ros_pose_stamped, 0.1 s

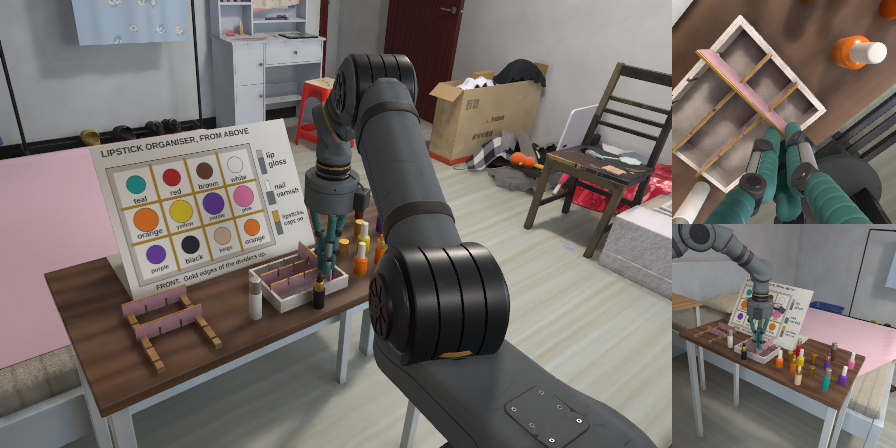R 642 -214 821, 0 0 -100, 0 -100 0, 7. Base. Camera -8 297 1375, 68 -55 -48, -60 -80 6
pose: {position: {x: 0.6419, y: -0.2136, z: 0.8210}, orientation: {x: -1.000, y: 0.002, z: -0.001, w: 0.001}}
gripper: {position: 0.0070}
base: {forward: 0.0000, left: 0.0000, turn_left: 0.000}

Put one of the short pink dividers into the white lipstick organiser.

pose: {position: {x: 0.6413, y: -0.2128, z: 0.8140}, orientation: {x: -1.000, y: 0.002, z: -0.001, w: -0.002}}
gripper: {position: 0.0000}
base: {forward: 0.0000, left: 0.0002, turn_left: 0.000}
